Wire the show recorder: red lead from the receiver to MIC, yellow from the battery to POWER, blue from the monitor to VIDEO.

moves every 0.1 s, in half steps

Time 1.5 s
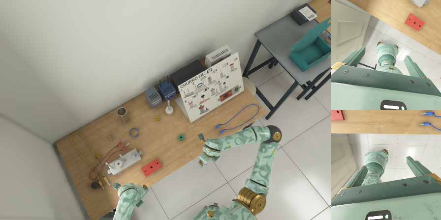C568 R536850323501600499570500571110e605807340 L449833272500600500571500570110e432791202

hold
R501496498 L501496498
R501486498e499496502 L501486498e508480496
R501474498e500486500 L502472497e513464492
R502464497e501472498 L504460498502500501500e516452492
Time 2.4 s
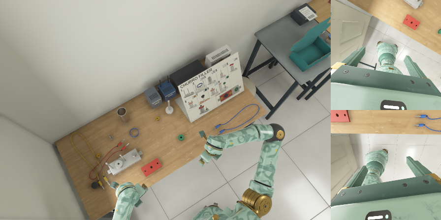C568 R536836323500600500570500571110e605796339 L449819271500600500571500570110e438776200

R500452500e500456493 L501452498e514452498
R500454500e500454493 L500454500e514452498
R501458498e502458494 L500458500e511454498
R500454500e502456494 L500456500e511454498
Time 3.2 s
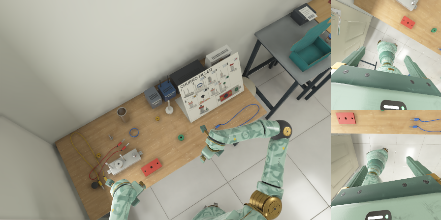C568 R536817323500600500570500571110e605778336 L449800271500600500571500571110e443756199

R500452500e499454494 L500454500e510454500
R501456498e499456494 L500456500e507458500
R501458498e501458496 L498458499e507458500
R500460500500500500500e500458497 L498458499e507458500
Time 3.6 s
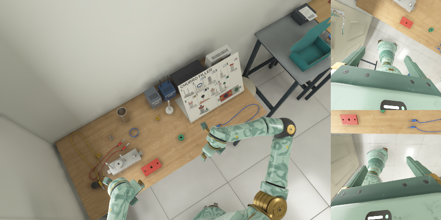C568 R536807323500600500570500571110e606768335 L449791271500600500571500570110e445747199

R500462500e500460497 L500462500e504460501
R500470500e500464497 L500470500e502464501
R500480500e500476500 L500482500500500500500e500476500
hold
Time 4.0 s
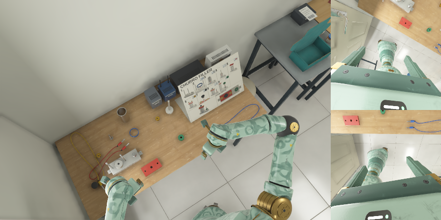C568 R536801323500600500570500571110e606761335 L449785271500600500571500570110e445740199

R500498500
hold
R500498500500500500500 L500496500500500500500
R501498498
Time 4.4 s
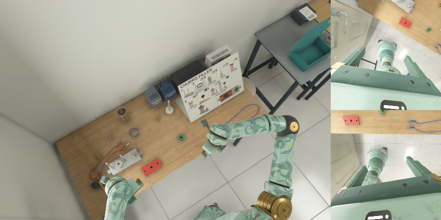C568 R536801323500600500570500571110e606761335 L449785272500600500571500571110e445740199

L501498498
R498500496
R493506493496502502500
R488512486490502503500
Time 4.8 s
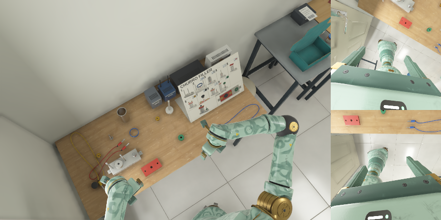C568 R535802322500600499570501571110e605762335 L449785272500600500571500570110e445740199

R482520477487506505500e492510504
R476526468484508506500e491512506
R470532459480510508500e490518507
R464536447473514510500e487524508
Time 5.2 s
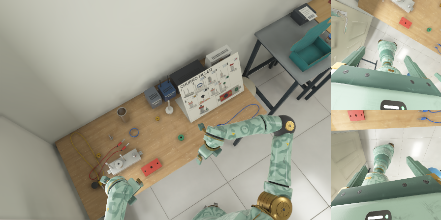C568 R531807316496599487574512566110e603765336 L449785272500600500571500570110e445740199

R458538435466520510500e483532510
R456536424457524508500e483534510
R453530415451530507500e481534509
R451524403443538504500e486544509
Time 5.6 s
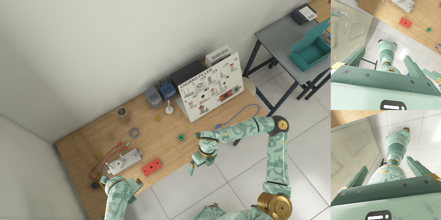C568 R522815301487591461583532547110e599771338 L449785272500600500571500570110e445740199

R448516398434544499500e484552508
R444504396426550494500e487558508
R442492402420556484500e487558505
R439480410411562476500e490562503
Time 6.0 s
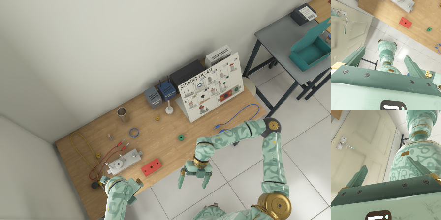C568 R510817280472565429593537497110e595782340 L449785272500600500571500570110e445740199

R436472424404566466500e493566500
R435472446401566456500
R432476468395568447500
R430490491393570440500
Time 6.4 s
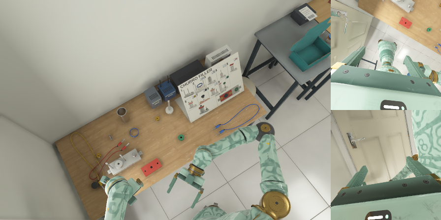C568 R497811268448523418581485444110e593795339 L449785272500600500571500570110e445740199

R432508513390568433500
R440530528389566428500
R449556540390564426500
R464584543394564424500
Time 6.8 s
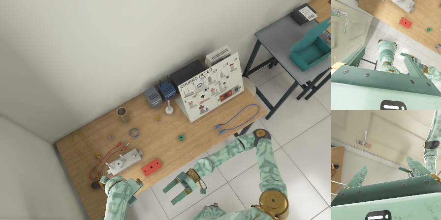C568 R484817273419502442526412460110e593810335 L449785272500600500571500570110e445740199

R481606540398562422500
R501624533403560423500e518562468
R519634521409558425500e518556468
R539636508418556429500
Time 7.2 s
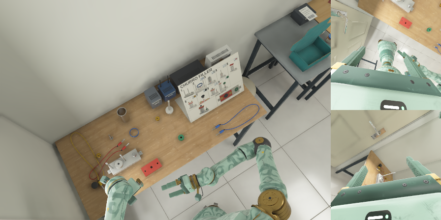C568 R483841280407523473469409528110e597823329 L449785272500600500571500570110e445740199

R553634494427552430500
R565626485435548433500
R569610476446542439500
R574598469454538445500
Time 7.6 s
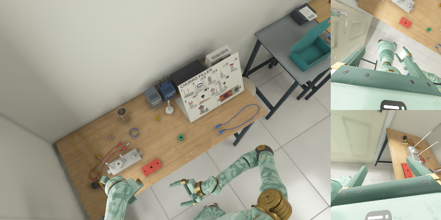C568 R495867277419556484454455577110e602833322 L449785272500600500571500570110e445740199

R573582466461534448500
R568566467468528455500
R558552470475522462500
R549540476482516470500
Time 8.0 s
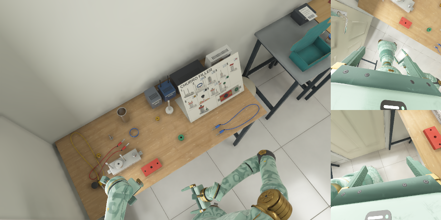C568 R509882271438576484463490593110e605837318 L449785272500600500571500570110e445740199

R538526481488512479500e508512486
R525516486492508487500e507510487
R512508494496504492500e502506494
R504502498
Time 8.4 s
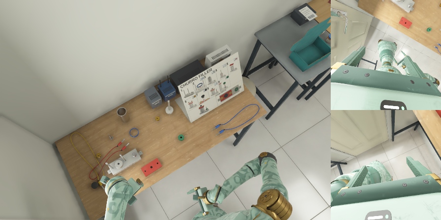C568 R515886268446582482469500595110e606839316 L449785271500600500571500570110e445740199

hold
hold
hold
B501498500
B503492501
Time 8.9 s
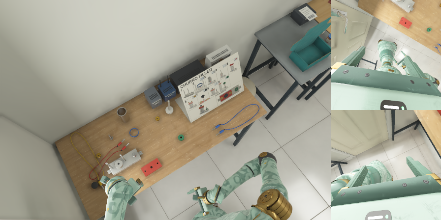C568 R515886268446582482469500595110e606839316 L449785272500600500571500570110e445740200

B507484502
B510475503
B514466504
B517459505
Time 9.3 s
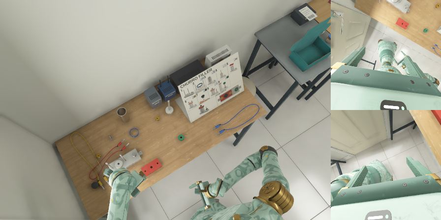C568 R519886277446582482468500595110e609839326 L452785280500600500570500571110e449740208

B520453506
B522446507
B524441508
B526437508
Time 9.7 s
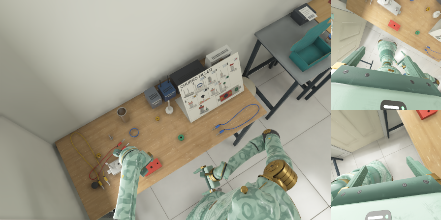C568 R526886299447582481466500594110e616839349 L460785300500600500569500572110e458740228

B527435508
B528433508
B528433508
B527434508
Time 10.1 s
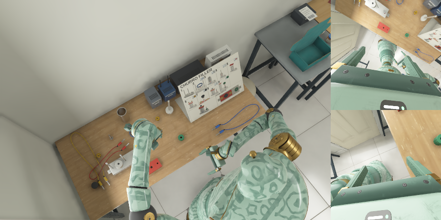C568 R535886326447582479464500593110e624839378 L469785326500600500567500574110e469740254

B526437508
B525441507
B523445507
B520452506
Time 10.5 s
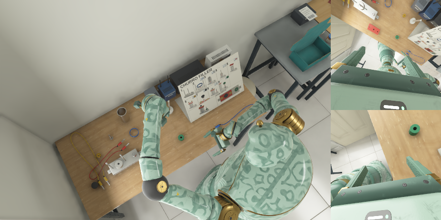C568 R543886351447582478462500593110e630839404 L477785350500600500566500575110e478740277

B517457505
B514466504
B510474503
B507483502
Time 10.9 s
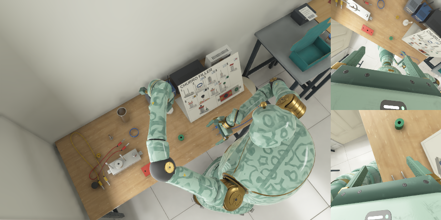C568 R548886366448582477461500592110e634839420 L482785364500600500565500576110e484740291

B503492501
hold
hold
hold
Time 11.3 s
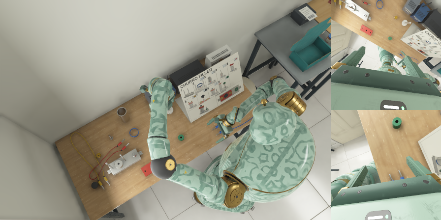C568 R548886367448582478461500592110e635839423 L482785365500600500564500576110e484740293

hold
R502500501500500500460 L503502502503512502460
R500498500499500502460 L504506501505526506460
R500498500499500502460 L513520502509540509460
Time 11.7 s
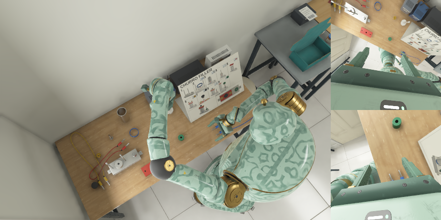C568 R548886367447582477461500592071e635839423 L482786365498600502571500570074e483741292

R500498503500498503461 L524534505513548509460
R503500507499498504500 L536552508516554509462
R504498508 L547564509516554509500
R503498510498500503500 L559578510515554506500
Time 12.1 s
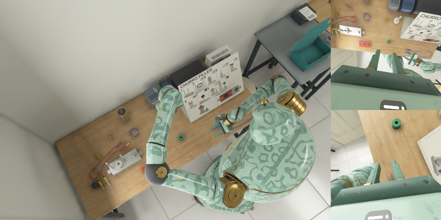C568 R548886368446581476460500592032e637838423 L489796367494599514592500539032e477750288

R505498511 L566586511516554504500
R505498513498498503500 L573598511518554503500
R506496516499498504500 L578604512517554500500
R506498519499498504500 L582606512516552499500
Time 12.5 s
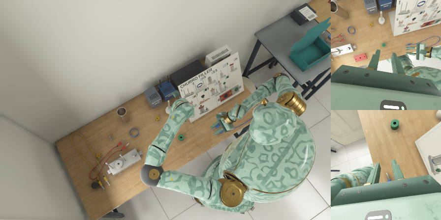C568 R549885371444579475459500591032e639835425 L504816369499596527600500501032e472765290

R508498520 L583608511514548498500
R509498521498500503500 L583608511515544496500
R511496523498500503500 L582608510513544495500
R511498525498498503500 L583608508513542495500
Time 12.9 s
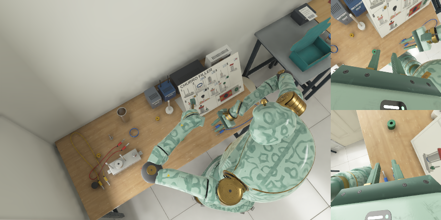C568 R551885376443578474459500591032e643831427 L521838372512593535595500468032e470785295

R512496528499498504500 L584610506512540494500
R512496531498498506500 L583612505510538493500
R512496531496498505500 L580610506510538493500
R514496535496498505500 L578610504509536494500
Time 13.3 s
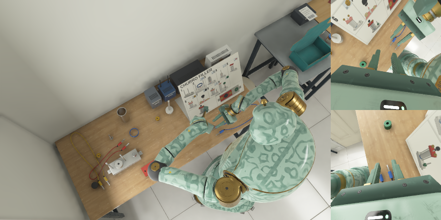C568 R553884382440575472457500590032e648825430 L539860374526589537582500442032e475806300

R516496539 L578614504509534494500
R517496544499498504500 L577614506507534493500
R519496546498498506500 L574612504507532493500
R518496547496498505500 L566606503506528492500
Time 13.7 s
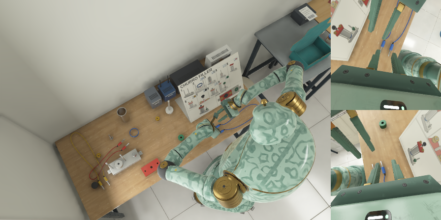C568 R557884391438573470456500590032e652816433 L555883376540585534565500424032e485824303

R517496544496498505500 L556596501505522494500
R513494534 L537572500502514497500
R508496520 L518550498501508498500
R503498510 L506526499
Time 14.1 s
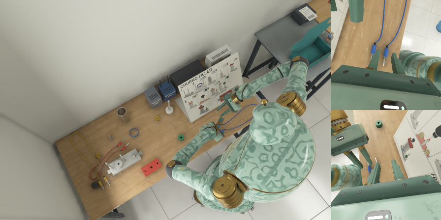C568 R559883399437571468456500590032e655810434 L564899376547583531555500417032e493833305

hold
hold
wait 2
L503502500
L504506501
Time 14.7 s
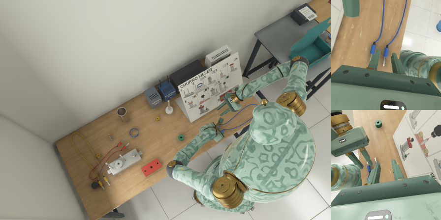C568 R559883399437571468455500590032e655810434 L564900376547583531555500417032e493834305

L509506501
L509506501
L504508501
L500510500
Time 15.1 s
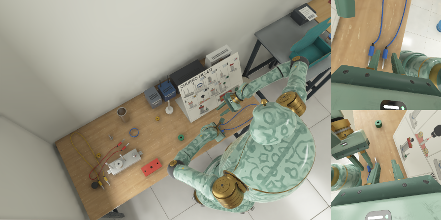C568 R559883399437571468455500590032e655810434 L565902376547583531555500417032e495835306

L500512500
L501512498
L501510498
L500510500
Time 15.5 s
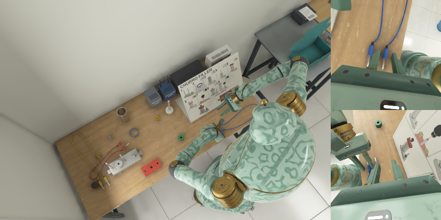C568 R559883399437571468455500590032e655810434 L565904376547583531555500417032e496836306

L500510500
L500512500
L500514500
L500500500
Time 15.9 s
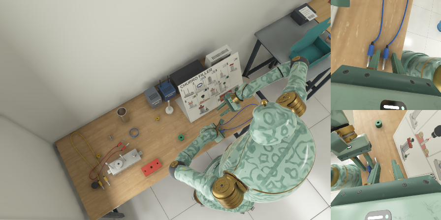C568 R559883399437571469455500590032e655810434 L565905376547582531555500417032e496837305

hold
hold
hold
hold
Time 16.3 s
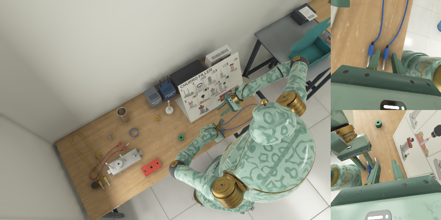C568 R559883399437571468455500590032e655810434 L565905377547583531555500417032e496837306

hold
hold
L501504498500500500468
hold
hold
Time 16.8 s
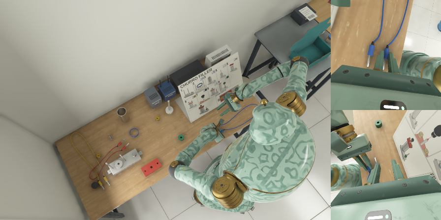C568 R559883399437571468455500590032e655810434 L565905377547583531555500417013e496837305

hold
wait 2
R500500500501500498500 L479500485
R501500498502498497500 L453498466
R500500497504498495500 L421492448499502502500
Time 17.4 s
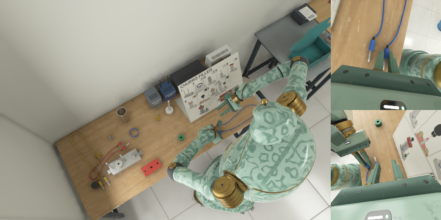C568 R560883399438572469455500589032e655810434 L561905373547583531555500417013e493835302

R501500496503498492500 L407488438500504500500
R501502496503498492500 L395488434498508499500
R502504494504496491500 L393490433498510499500
R503508490505496489500 L393490436498512499500
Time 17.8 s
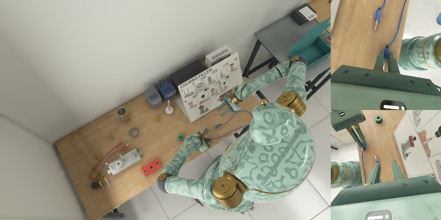C568 R560883398442576469453500588032e653811435 L540903360548583529551500414013e481827287

R502510484507496487500 L392492437500516500500
R500512480508494486500 L390494441500520500500
R501514478509494484500 L388496444498526499500
R501520474510494483500 L386500453498534499500
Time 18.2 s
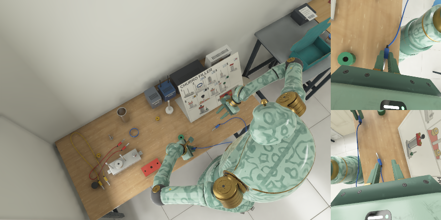C568 R560886394452583472450500587032e649814435 L517902347551583522539500408013e476820274

R499526470510494483500 L383502460500540500500
R498532469511492485500 L383506470500546500500
R499538470511494485500 L389508479498550499500
R502540477508496489500 L402510489498550499500
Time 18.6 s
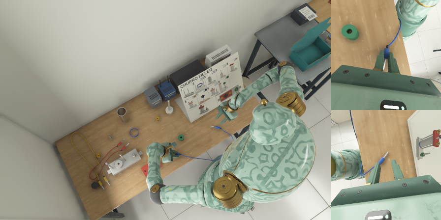C568 R560893388463590476446500584032e641822434 L493903340556583504508500400013e476819278

R502536484505498494500 L418508498500544500500
R501528491502498497500 L442506502500534503500
R501518496 L463504503500522503500
R501508498 L483502503499512502500
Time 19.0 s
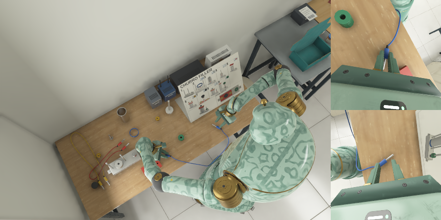C568 R560899386466591478445500583032e638826432 L480905340555583491483500401013e478821290

R501502498
hold
hold
hold
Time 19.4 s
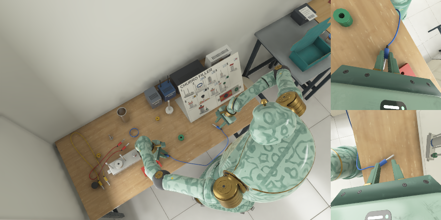C568 R560899386466591478445500583032e638826432 L480905340555583489481500402013e479821292

R500498500501512498500
R499496502502526497500
R500494500501540496500 L501500498
R501494498501548496500
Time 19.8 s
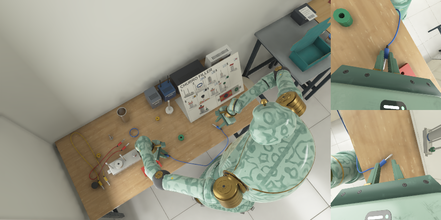C568 R560899386465592484459500591032e639828430 L480905340555583489481500402013e479821292

R500496497504554495500
R501496496502554494500
R502498494501554496500
R503498492501554496500
